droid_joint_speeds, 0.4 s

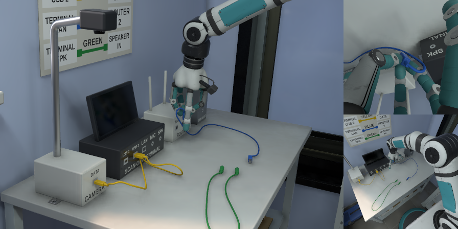R joints -2 36 85 -10 51 -4, 706 -12 977, 15 -13 -98, 97 20 12, 5, tips 0 -10 145, 89 -29 145, 8 12 147, -5 5 143, -89 -29 145. Torso joints 669. Camera 128 1145 1376, 45 -84 -30, -87 -49 5

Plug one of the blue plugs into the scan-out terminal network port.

[-0.38, 0.00, 0.18, -0.85, 0.09, 0.10, 1.00, 0.000, 0.000, 0.000, 0.000, 0.000, 0.000, -0.001, -0.003, -0.003, 0.000, 0.000, 0.000, 0.000, 0.000, 0.000, 0.000]
